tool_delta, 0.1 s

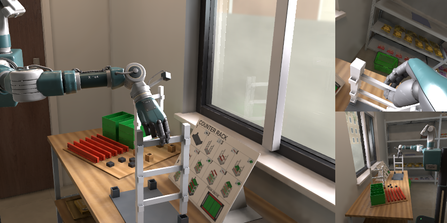R -7 435 1087, 22 97 9, 38 0 -93, 3, tips 15 36 124, 25 54 126, 5 55 126, -10 43 56, -22 42 51. Base. Camera 776, 1 30 95, 100 -2 0

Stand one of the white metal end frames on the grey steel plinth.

R501499500499500499497t502518494i497491496m500492496r500500500l500500500
